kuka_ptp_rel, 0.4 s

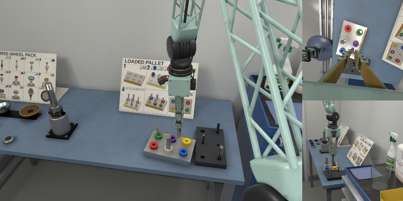R joints 69 39 123 -4 19 -66, 249 -583 160, -3 1 -100, 0 -100 -1, 17. Torso joints 232. Base. Camera 216 219 816, 16 -81 -56, -98 -17 -2

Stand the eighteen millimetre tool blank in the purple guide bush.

PTP_REL {A1 -1.42, A2 1.84, A3 -2.18, A4 0.04, A5 0.31, A6 1.38}
GRIP(9.2)
